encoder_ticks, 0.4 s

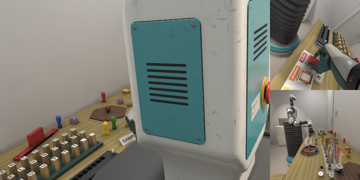R joints 15 42 82 79 -99 -89, 391 -400 32, 0 0 -100, 2 100 0, 11, tips 16 30 124, 17 67 125, 6 45 63, -10 43 56, -22 42 51. Torso joints 385. Base. Camera -167 381 546, 56 -77 -32, -82 -56 -10
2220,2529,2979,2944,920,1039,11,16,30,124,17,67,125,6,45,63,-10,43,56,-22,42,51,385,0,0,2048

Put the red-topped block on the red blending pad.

2215,2534,2983,2949,929,1049,12,16,28,124,16,69,125,6,45,63,-11,42,56,-22,42,50,385,0,0,2048
